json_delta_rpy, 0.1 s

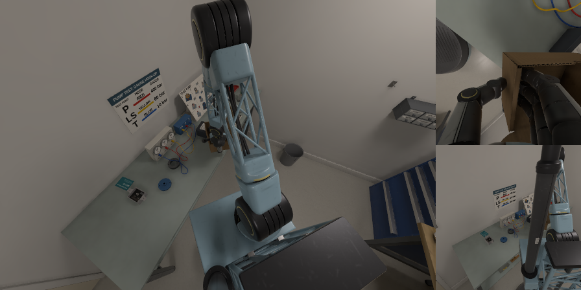R 573 -55 163, 22 -9 -97, 96 -15 23, 3, tips 0 -14 174, 30 12 179, 0 13 179, -30 13 179. Base. Camera 8 176 988, 56 -23 -80, -38 -93 0

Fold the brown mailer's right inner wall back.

{"arm": {"position": {"x": -0.4, "y": 5.2, "z": 0.3}, "rotation": {"roll": 0.0, "pitch": -0.1, "yaw": 4.7}, "grip": 0.00}}
